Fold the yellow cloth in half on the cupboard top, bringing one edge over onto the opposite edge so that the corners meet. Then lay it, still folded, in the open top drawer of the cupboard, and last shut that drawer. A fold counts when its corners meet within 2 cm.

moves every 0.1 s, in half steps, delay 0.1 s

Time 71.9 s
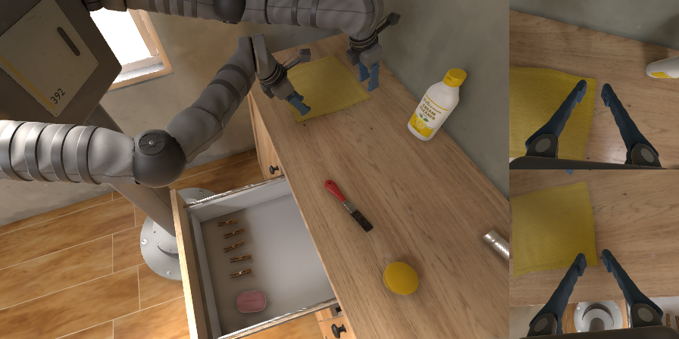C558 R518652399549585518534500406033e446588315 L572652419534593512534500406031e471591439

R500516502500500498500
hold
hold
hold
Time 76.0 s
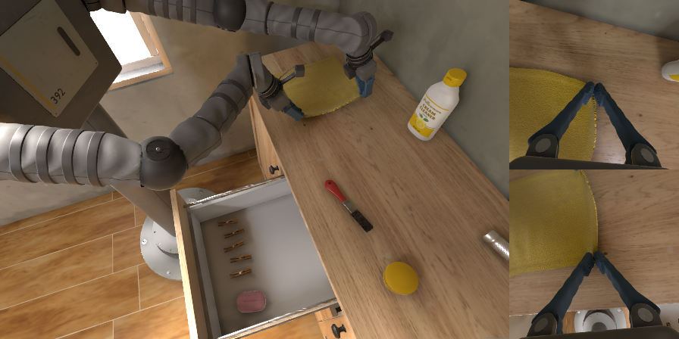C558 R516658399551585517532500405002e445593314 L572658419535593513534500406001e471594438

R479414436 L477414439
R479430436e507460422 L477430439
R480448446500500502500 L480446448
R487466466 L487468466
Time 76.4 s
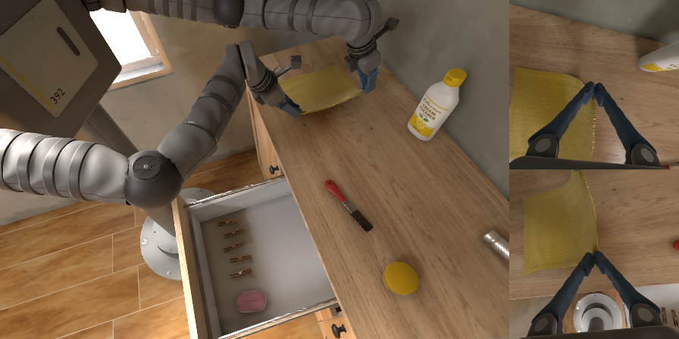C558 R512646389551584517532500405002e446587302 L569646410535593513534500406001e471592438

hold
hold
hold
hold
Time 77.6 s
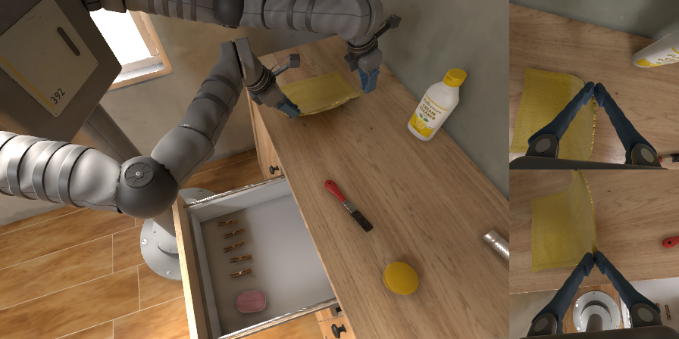C558 R512643387550585517532500405002e446586299 L568644407535593513534501406001e471591437

R495500519502500502500 L496500517
R490502544506500501500 L493500537
R485502579513500504500 L485500567
R479502604517500504500 L481500590
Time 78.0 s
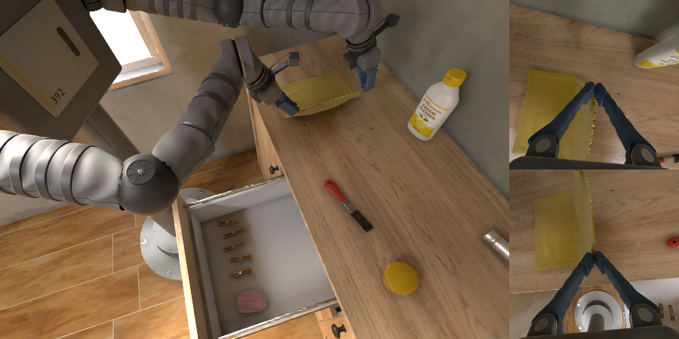C558 R510644393549585519531503405002e446586303 L567644412535593514535501406001e470593441

R475504621519500505500 L475504605
R470510628519500505500 L471508611498500500500
R468522626517500506500 L466522614
R464534618517500506500 L464534612
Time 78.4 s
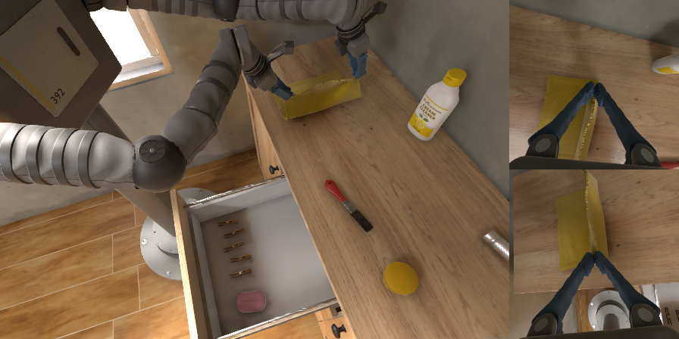C558 R506645412546584528531514406002e446590316 L563645429535593513535500406001e466597457

R467548606515500504500e483532575 L464550602
R468560589513500504500 L466560590
R476564570510500503500 L474566570
R481562553 L479562553
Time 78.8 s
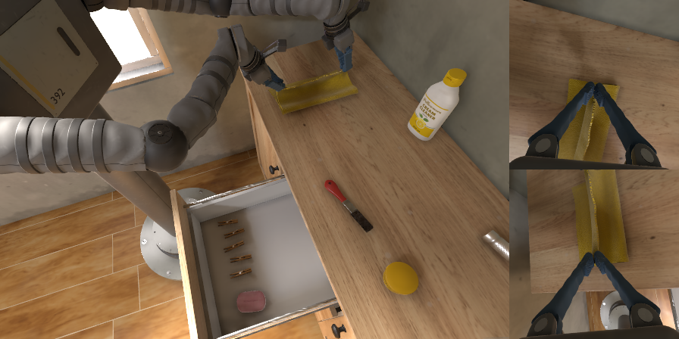C558 R501654427544583533531521407002e443595328 L557654444535593513535500406001e459601469

R487552538506500501500 L485554538
R490540526 L490542526
R494526515 L494526517
hold
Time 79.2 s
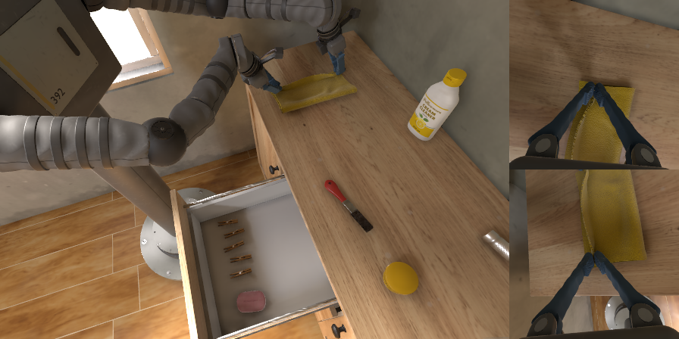C558 R500661432544583535530524408002e440599332 L556661449535593513534500406001e456603472

hold
hold
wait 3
R500498500500500500528 L500498500500500500529
R500496500 L500496500
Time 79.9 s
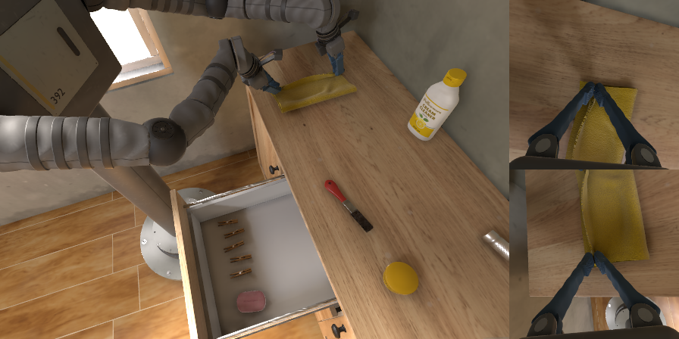C558 R499661433544582536531524408002e440600332 L555662449535593513534500406001e455604473

R500492500 L500492500
R500488500 L500488500
R500480500 L500480500
R500472500 L500472500
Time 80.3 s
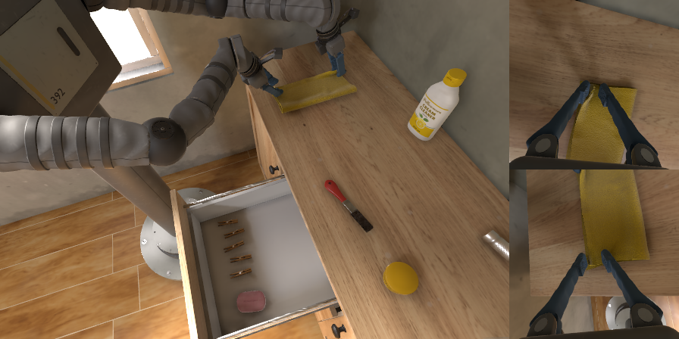C558 R500660433544582536530524408030e440599332 L555660449535593513535500406030e455603473

R500464500 L500462500
R501458496500500500505 L501458496500500502505
R511458476490500503500 L506458475499502506500
R521464452481500507512e518456495 L513464450495504511508
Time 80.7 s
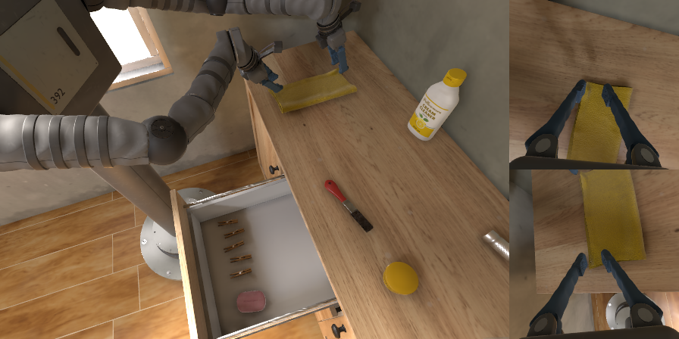C558 R500653431543583534530522407030e442596331 L556653448534593512534500406040e457601473

R536478426469500510500e518448501 L521478420494508517500
R544492409461500512516 L525492404493510523503
R542502411463502511500 L523502404493510523500
R532504425469502510500 L519504421495506519500
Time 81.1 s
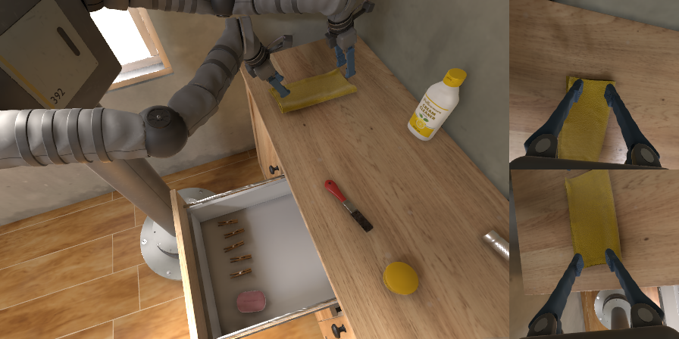C558 R506651419539590520529508405046e444589332 L559652435524597508530500405046e465597459

R519502451481502507500 L509502450
R510500474488500504500 L505500475499502504500
hold
hold
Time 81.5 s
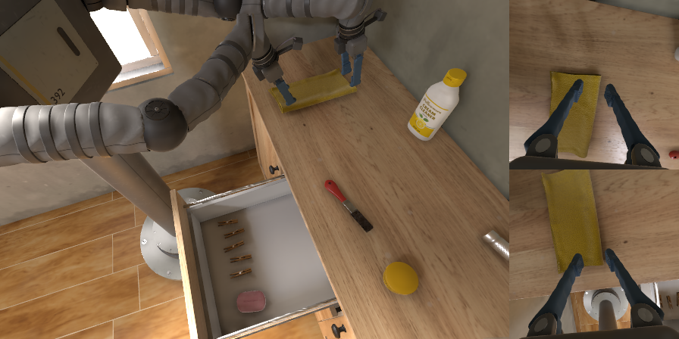C558 R508652413536593512529501404046e445587333 L560652429520598506528500404046e468594451

hold
R498506512508500499491 L498506512502500498492
R494512527516502496474 L494514525501500494475
R488522546529502494500 L488522544503500490500
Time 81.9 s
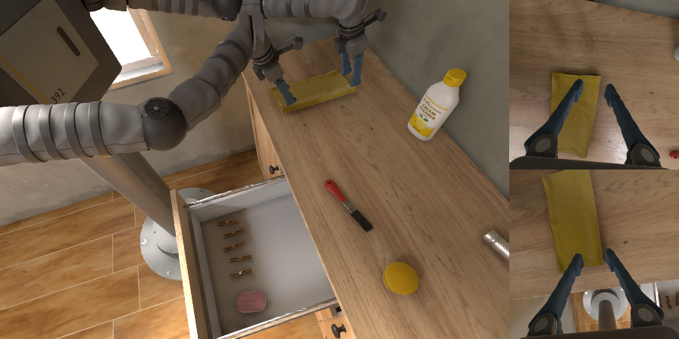C558 R508652415537592514529503404046e444588332 L560653430521598507528500404046e467595453

R485528563539504490460 L482530559504498485461
R482534571545504490500 L480532570506498483500
R477532576547504489475 L480536572506498483495
R471532569537502493500 L484534569504500487500
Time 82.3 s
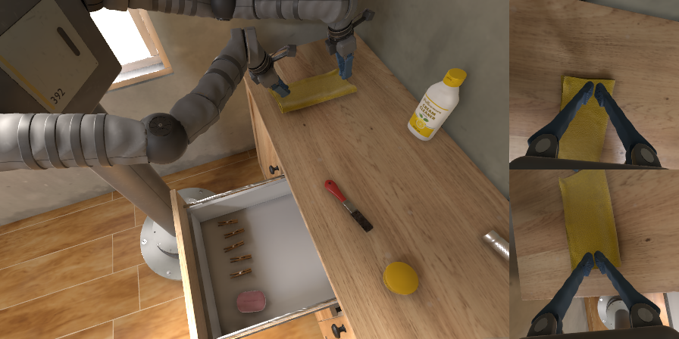C558 R506657425542585532527522406000e442596329 L557657440529595509529500404000e461601465

R464532560527502494500 L487534564501500492500
R460528548 L492530558
R459522540 L495524551500500498500
R468514529e492510513 L497516539
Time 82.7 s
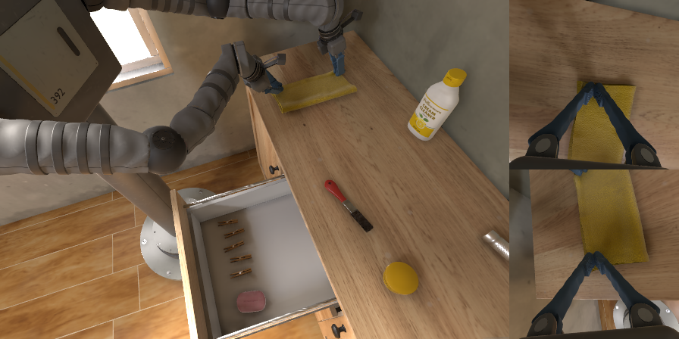C558 R500662434544580541527532409000e439603330 L556662450533594510529500404000e456603472

R477510520e495502511 L498510529
hold
R493504505 L501502508
hold
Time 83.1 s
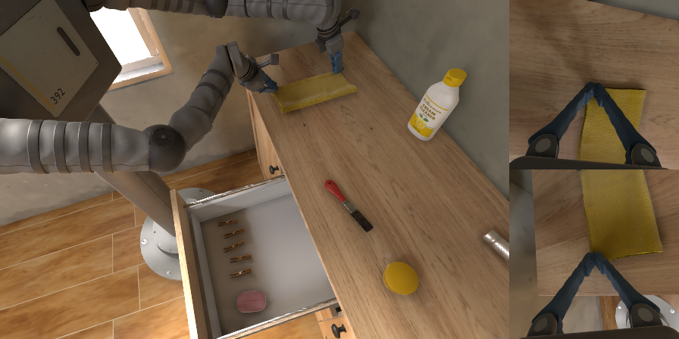C558 R497663436544579542527532409000e439603331 L555664453533594510529500404000e455603474

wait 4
L500502500
R500502500
hold
R498502502 L498504502
R495502509 L497502505
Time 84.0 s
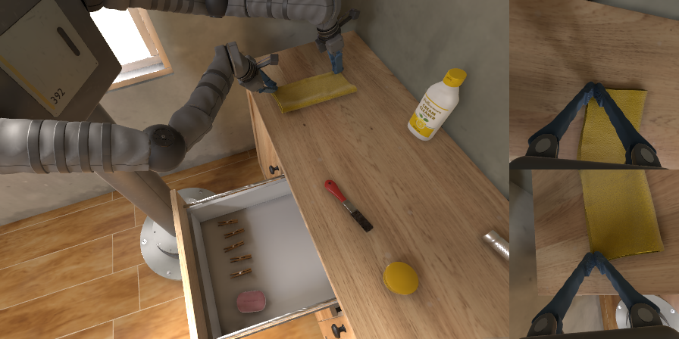C558 R497663436544579542527532409000e438603331 L556664454533594510529500404000e455603474

R492502513 L497502508
R490502518 L497502510
R492502515 L497502510
hold
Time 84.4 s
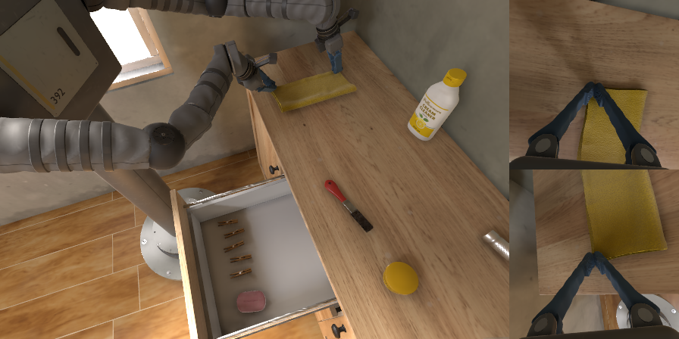C558 R495663439544579542527533409000e438604333 L555664455533594510529500404000e454603474

R497500505
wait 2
R500500500
R500498500
R502486498 L500488500
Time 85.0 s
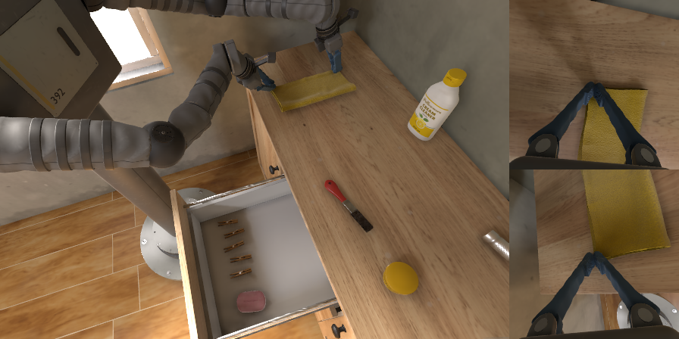C558 R495663439544579542527532409000e438604334 L555664455533594510529500404000e454603475

R503472495500500500510 L501472496500500500510
R506452485498500500506 L504452487500500500506
R512442472494500499520 L508440473500500502520
R527450446482498499500 L512448446499500504500
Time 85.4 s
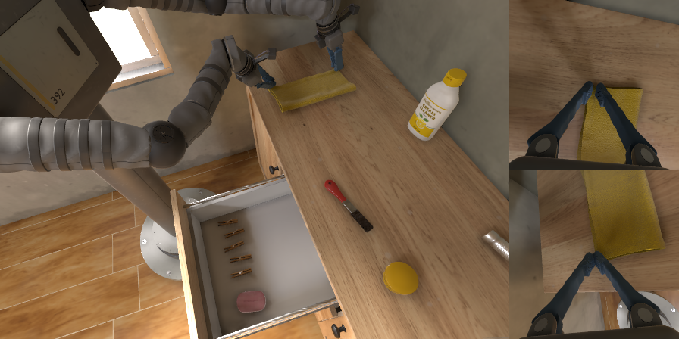C558 R496657437544580541527532409000e439601332 L555658454533594510529500404005e455601475

R541466421469498498537 L517466419497500508533
R553484402459498498500e524448484 L522482400497500510500
R555492393457498496518e522450487 L523490392497500510540
R549496404461498495500 L520494402497500510531
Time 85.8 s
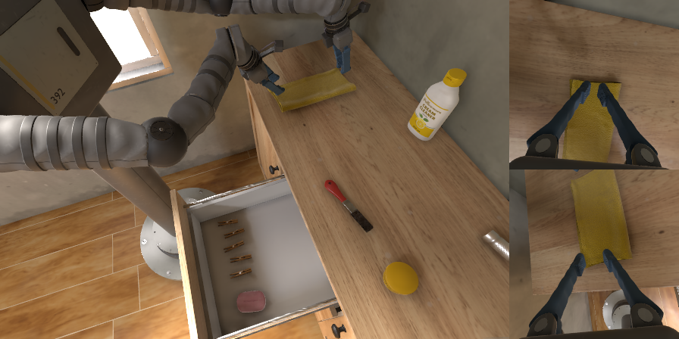C558 R504653422546586524529511405046e443594329 L559654438527596508529500404046e462599464

R540496424469498496500 L515496423
R523498452480500499500 L509498452
L505498475
hold
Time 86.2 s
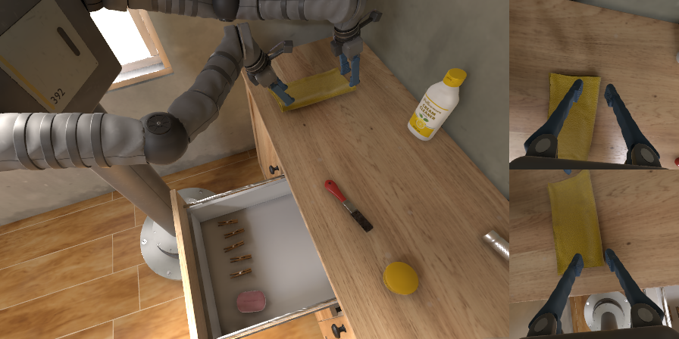C558 R508653414546587515529501404046e444590327 L560653430525596508529500404047e466597455

R502500498
hold
hold
R500510500 L500510502
R500522500 L500522502
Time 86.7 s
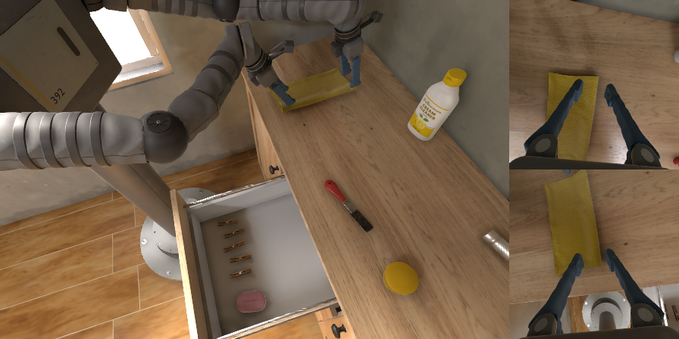C558 R508653413546588514529500404046e444590328 L560654430525596508529500404047e466597455

R498540500 L500540502500500502500
R498550500 L502552500
R498552498500498498500 L502552500
R500544498 L502544502
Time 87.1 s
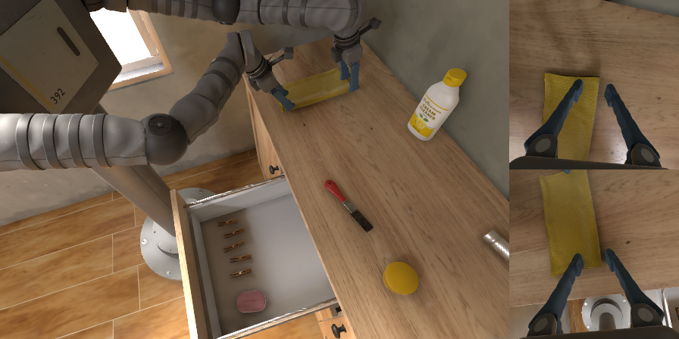C558 R508660414546588514529500404046e443594329 L561660430524597508529500404047e466599453

R500528498
R500514500500500500500
L500504500
hold
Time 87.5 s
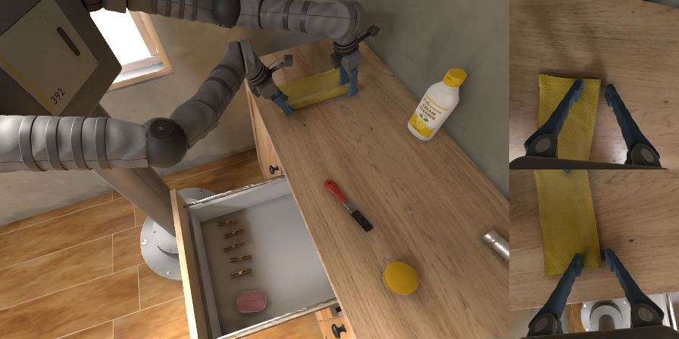C558 R508663413546587514530500405046e442596329 L561664430524597508529500404047e466600452

L500502500
hold
R500502500 L500502500
R500504500 L500504500
R500506500 L500506500
L500506500
L500506500
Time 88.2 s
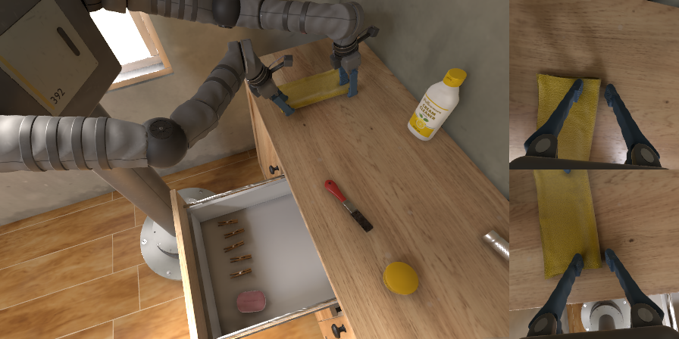C558 R508664413547587515530500405046e442596329 L561664430524597508529501404047e466600452

R500506500 L500506500498498500500
R500506502500500500488 L500506502498498500488
R499506504 L499506504
R497506507498500500477 L497506508500500500476
R497506510 L497506510
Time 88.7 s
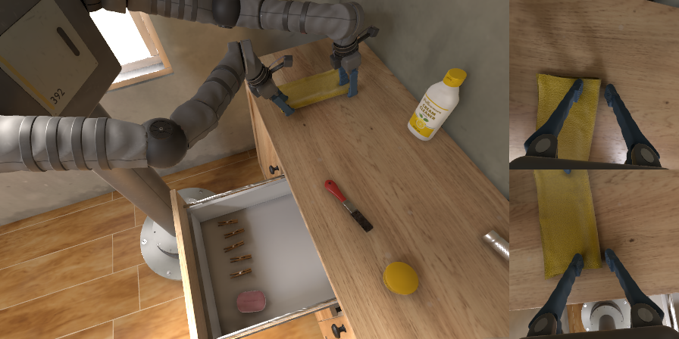C558 R507664414546587515530500405024e442596329 L560664431524597508530501405033e466600452

R497504508498500500479 L496506513500500500469
R497504508 L497504508
R497504508500500500494 L497504508498500500494
R497506510500500500494 L497506510498500500494
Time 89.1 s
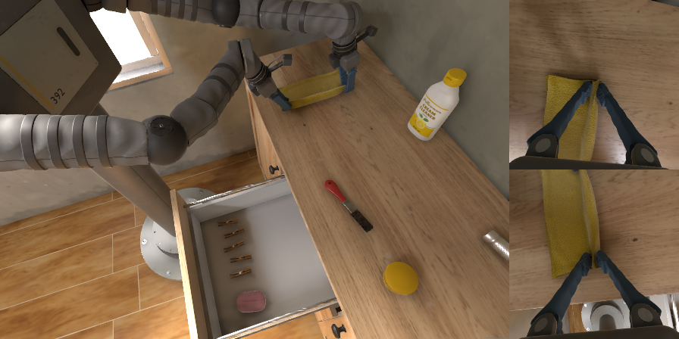C558 R507664415546587514530500405005e442596331 L560665432524597508530500405006e465600453

R497506508 L497506508
hold
L499506506
R498506502500500500490
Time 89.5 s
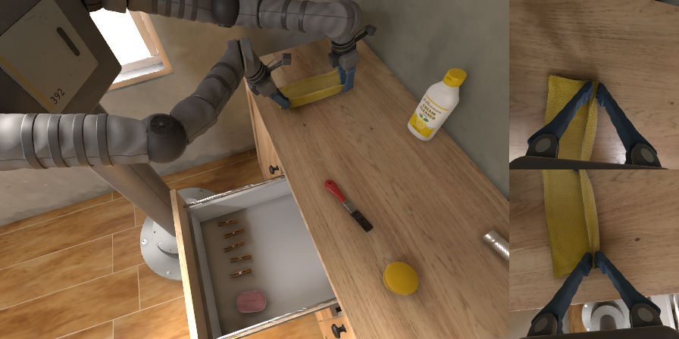C558 R507664416547587514530500405005e442596332 L560665433524597507530500404006e465601454

hold
hold
R499492504 L499492506502500500500
R497476508 L495476511
R496454515500500502500 L494454515
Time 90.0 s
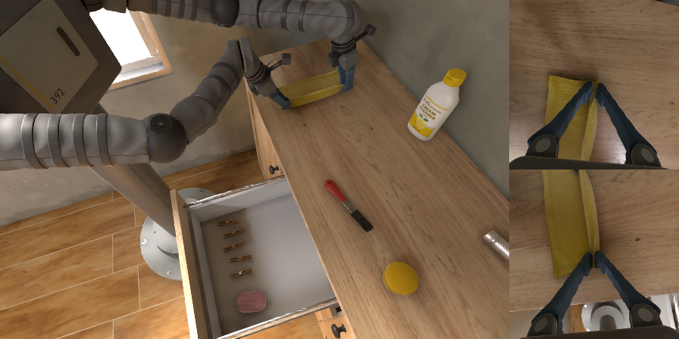C558 R507664417547587514530500405004e442596332 L560664433524597507530500404006e464600455

R494432517 L492432517
R496418515500498502500 L490416516500498498500
R495410509499496504500 L488408516500496500500
R496404499499490504500 L486402514500490500500
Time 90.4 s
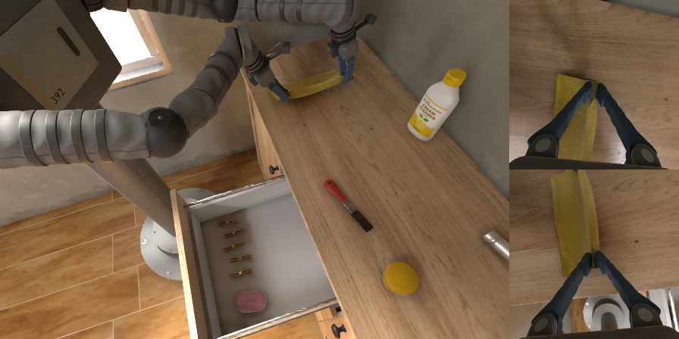C558 R506652419546588515530500405004e443591333 L558652436525596508530500405006e464598461

R495402491497488507500e519446479 L486400512500486502500
R498412484499486506500e519450475 L487412510500486502500
R498430486499488506500 L491430507500488502500
R499456492 L495456505
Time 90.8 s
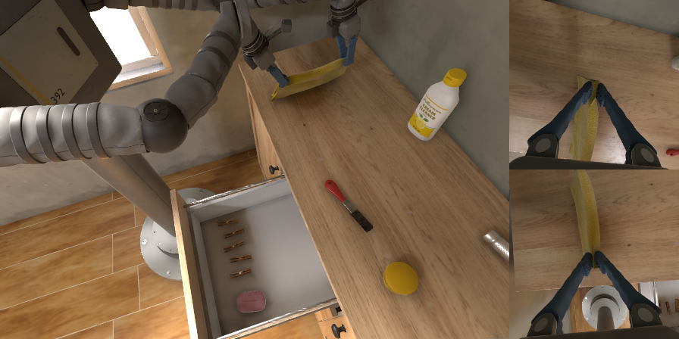C558 R505639418542589517536500407004e446583329 L556639438524597510536500407006e465593463

hold
R500492498 L498492500
hold
hold
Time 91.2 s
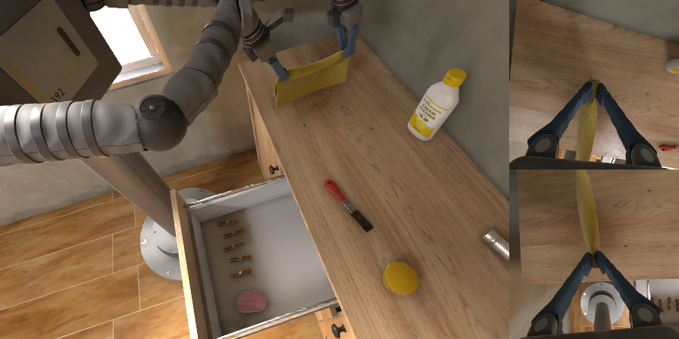C558 R505635417541590517538501408004e447581328 L556635438524597510538500408006e465592463

hold
hold
hold
hold
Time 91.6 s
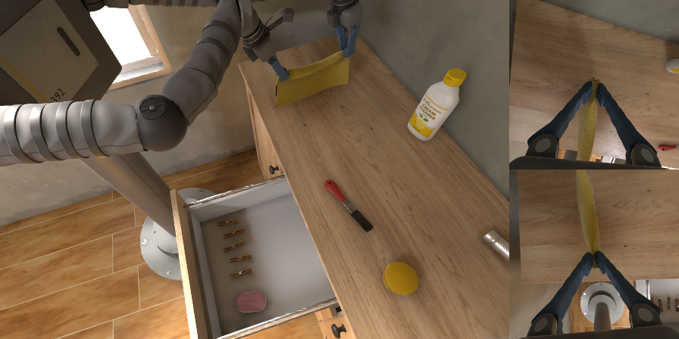C558 R505635417541590517538501408004e447581328 L555635438524597510538500408006e465592463

hold
hold
hold
hold
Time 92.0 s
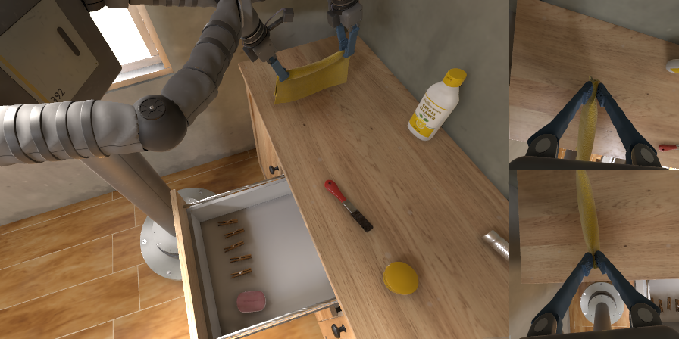C558 R505635417541590517538501408004e447581328 L556635438524597510538500408006e465592463

hold
hold
hold
hold
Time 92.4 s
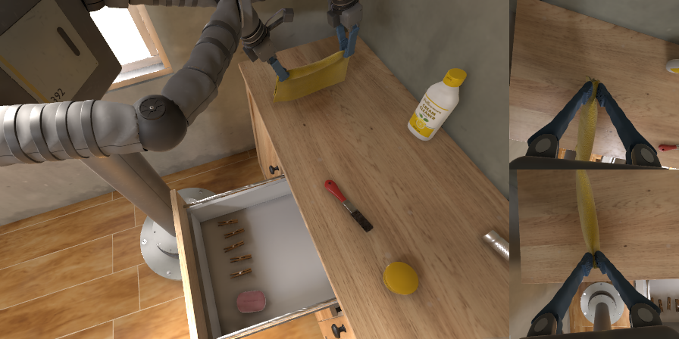C558 R505635417541590517538501408004e447581328 L556635438524597510538500408006e465592463

hold
hold
hold
hold
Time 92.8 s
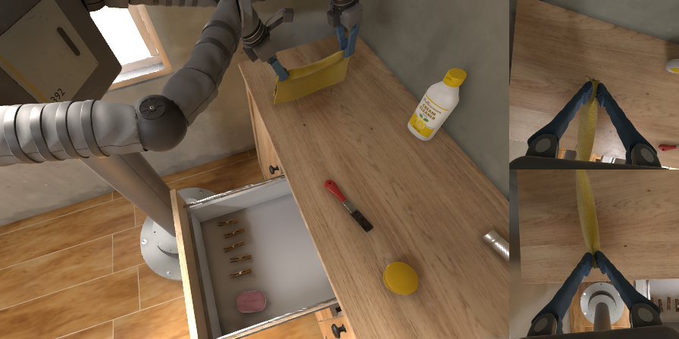C558 R505635417541590517538501408004e447581328 L556635438524597510538500408006e465592463

hold
hold
hold
hold
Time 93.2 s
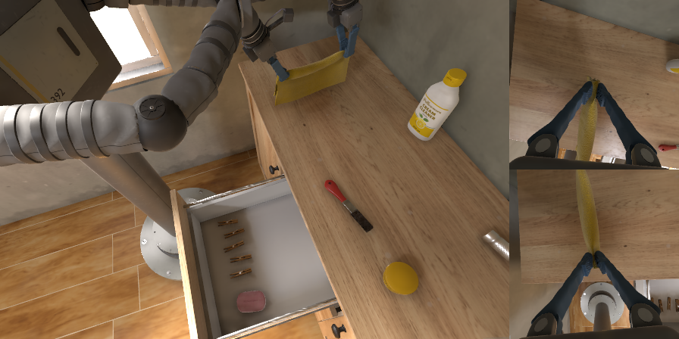C558 R505635417541590517538501408004e447581328 L556635438524597510538500408006e465592463

hold
hold
hold
hold
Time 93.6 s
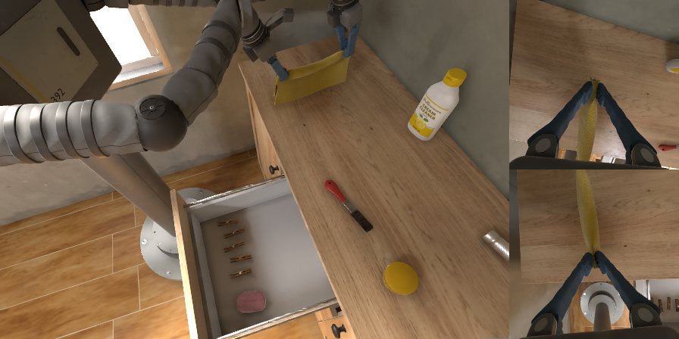C558 R505635417541590517538501408004e447581328 L556635438524597510538500408006e465592463

hold
hold
hold
hold
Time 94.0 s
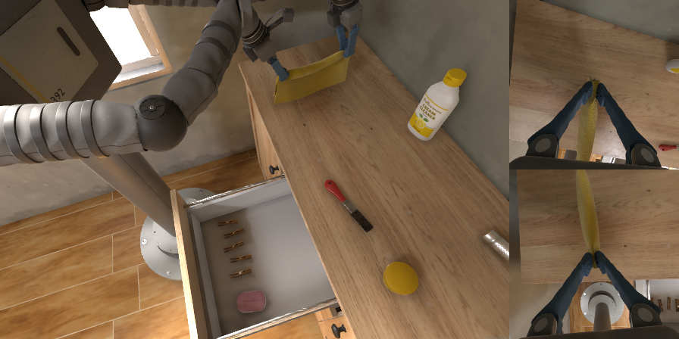C558 R505635417541590517538501408004e447581328 L556635438524597510538500408006e465592463

hold
hold
hold
hold
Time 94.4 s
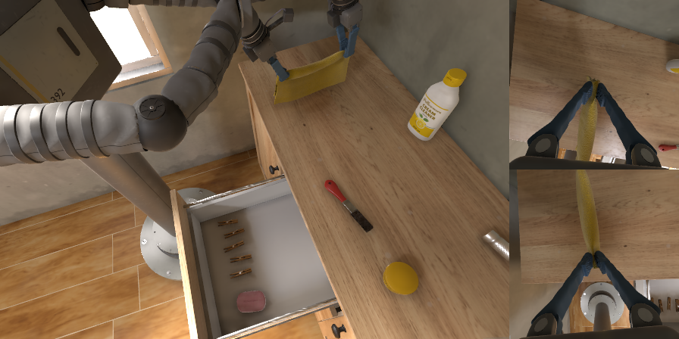C558 R505635417541590517538501408004e447581328 L556635438524597510538500408006e465592463

hold
hold
hold
hold
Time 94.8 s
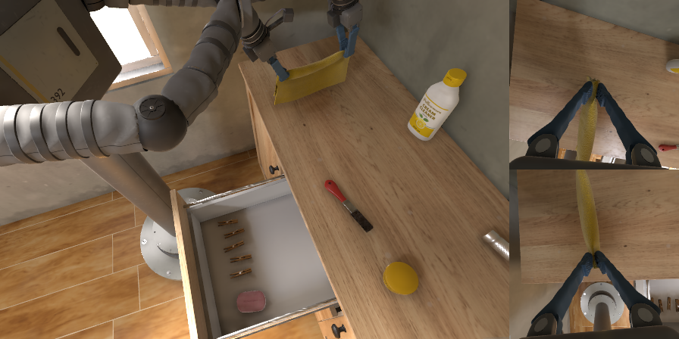C558 R505635417541590517538501408004e447581328 L556635438524597510538500408006e465592463

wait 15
R495498479498494500500 L488498486500494500500
R489496451496486503500 L475496469500488500500
R481494412495478507500 L456494446500478502500
R475492384492470511500 L443492427498470502500
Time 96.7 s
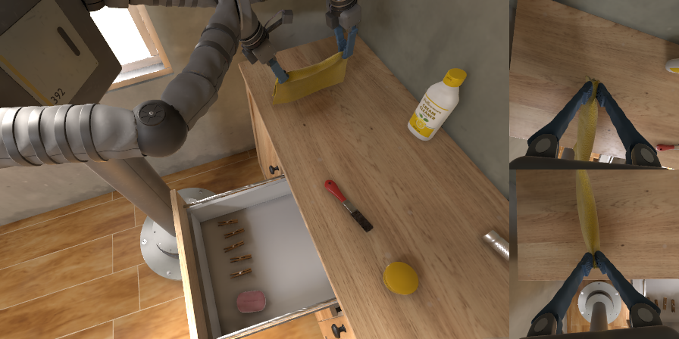C558 R504634411539590518543500410004e447582321 L552634434523597511543500410006e465592463

R471490365490466514500 L433490417498466502490
R467490357490462514500 L427490413499464504500
R467490353490462516500 L425490412499462504500
R467490353490462516500 L424490410499462504500
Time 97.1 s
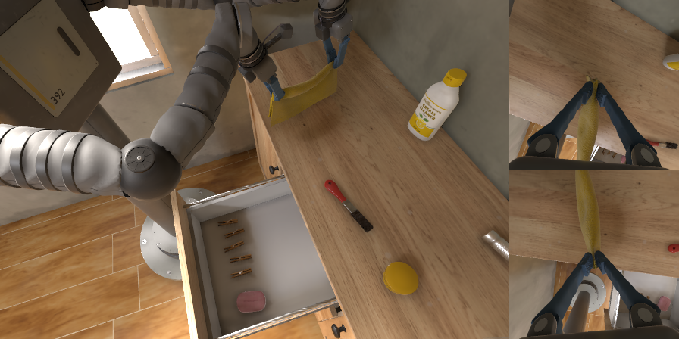C558 R498633386529594521562499421004e447582300 L540633419520597515561500421005e465593462

R467490353488462516500 L424490410499460504500
R469492351488460514500 L422490406499460504500
R470496351486458514500 L417494401497458505500
R474498348484454512500 L410494396497456505500
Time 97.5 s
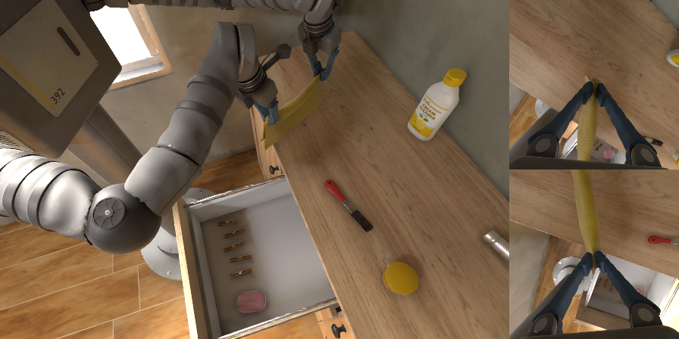C558 R494631366519596520575499434004e442581280 L529632406516597518575500434005e468589458

R476498350482454513500e461490413 L404498393497454505500
R478500350479452511500e460492419 L399498389497452505500
R478502348479452511500 L399500389496452503500
R478502348479452511500 L399500387496450503500
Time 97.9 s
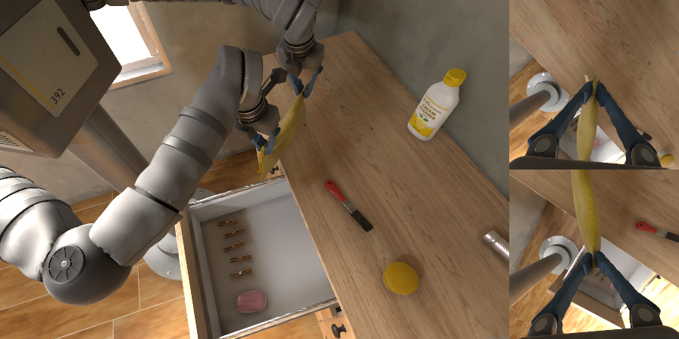C558 R490631342509599514589498455004e435580266 L514631389511598519589499454005e472582451

R478502348479452511500 L401502387496450503500e522458426
R479502352481454509500 L401502385497452505500e519462419
R480504359483458507500 L403504385499456504500e514470411
R479506366482460505500 L404506382498460502500
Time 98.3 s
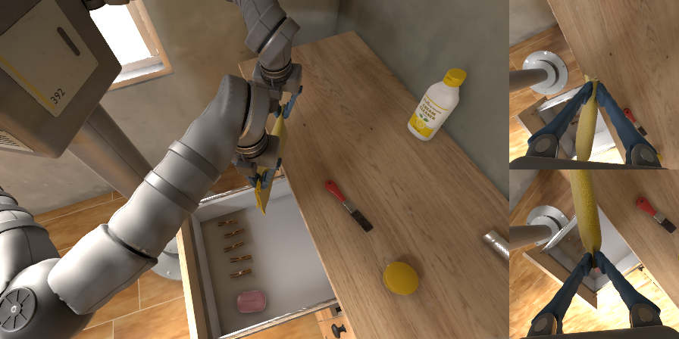C558 R486632316502600504598499482004e428578255 L496632369504598520598500481005e475575439

R478510372482464503500 L408508380498464502500
R478512376482464501500 L410510380496464501500
R478516378484464500500 L412514379496464501500e495490396
R481522382484464500500 L414522381496464501500e489500396
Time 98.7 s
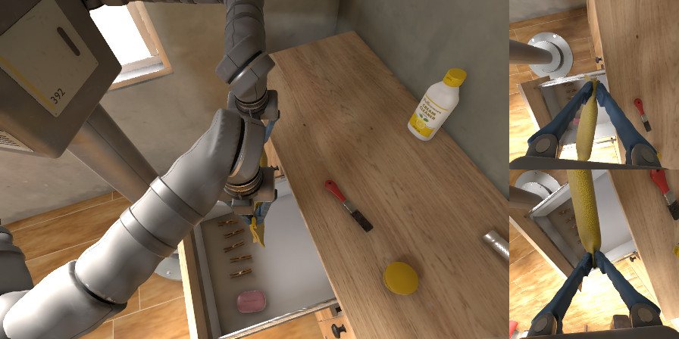C558 R483633298501600497600499499004e419578247 L484633352500598520600500498005e475571423

R488546391484466500500 L424546390496466501500e482524402
R496572404486468500500 L437574402496468501500e477546412
R507604424486472500500 L457604423498472500500e472572431
R516624445490476497500 L472626443498476500500e471590450
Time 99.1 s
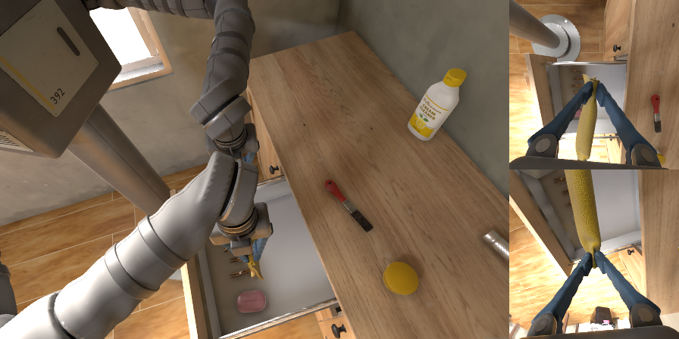C558 R482643282502599489599500517004e412585242 L473643336497598519599500516005e472577408

R523638462490480497500 L484638458498478498500e466600462
R524644472491482495500 L489646467496482499500
R520644481493486495500 L492646473496486499500
R512642486495490495500 L493644483498490498500
